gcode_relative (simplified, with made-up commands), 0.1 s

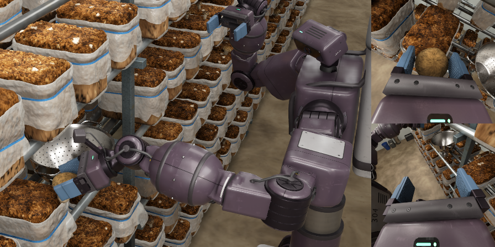R 415 -100 1382, 34 90 -26, 93 -36 -1, 94. L 581 654 1248, 84 31 -45, 35 -94 0, 73. Camera -5 1686 2035, 25 -84 -48, -95 -30 4

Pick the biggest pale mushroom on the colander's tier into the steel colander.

T2 G91 G1 X0.0 Y0.0 Z0.0 A0.1 B-0.1 C0.0 S70.3
